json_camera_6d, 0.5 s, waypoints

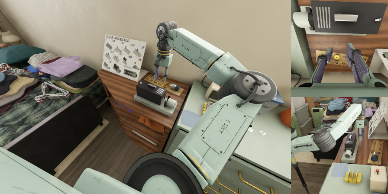R 91 -117 601, -1 70 72, -87 -36 34, 40. Camera 1321, 0 -69 -72
{"arm": {"position": [0.091, -0.117, 0.601], "rotation": [-0.499, 0.618, -0.607, -0.866, -0.362, 0.344], "gripper": 0.040}}

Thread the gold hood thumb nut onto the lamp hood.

{"arm": {"position": [0.152, -0.119, 0.706], "rotation": [-0.469, 0.639, -0.610, -0.883, -0.340, 0.323], "gripper": 0.040}}
